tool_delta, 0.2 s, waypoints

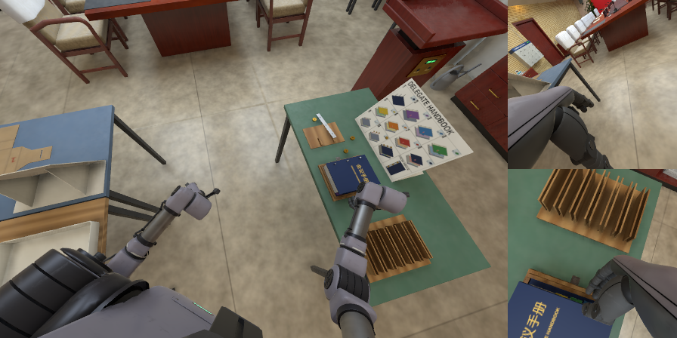R 485 783 199, 9 68 73, 5 72 -69, 15, tips 15 31 125, 22 61 125, 5 62 125, -12 62 121, -32 66 109. L -249 803 207, 4 100 5, 72 1 -69, 96, tips 15 12 123, 26 -105 124, 5 -106 125, -16 -106 122, -40 -102 103. Base. Camera 878, 0 92 39, 100 0 0

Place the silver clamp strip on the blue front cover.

R498493475491494473499t500500500i500500500m500500500r500499500l501497501 L500500500 B500500500
